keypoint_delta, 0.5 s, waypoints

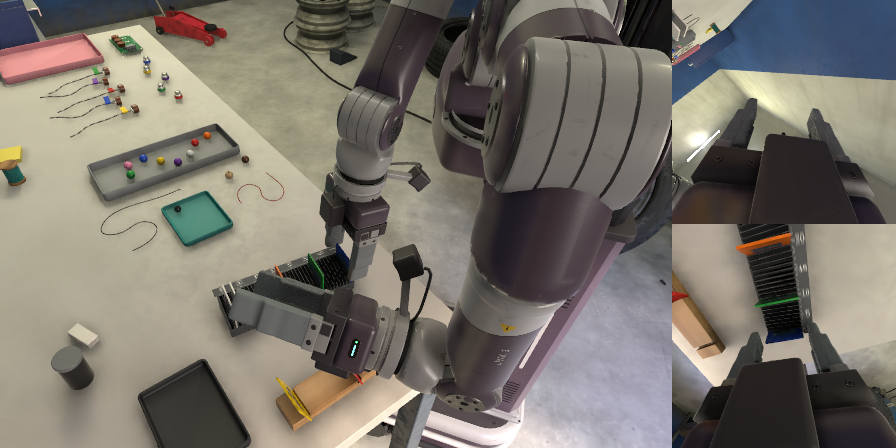R 25 508 470, -10 99 -5, -46 0 89, 64. L -73 377 290, -95 -17 26, -11 -60 -79, 72. Camera 559, 1 69 73, 100 -2 0

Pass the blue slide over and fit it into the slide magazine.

R498464502 L500500500
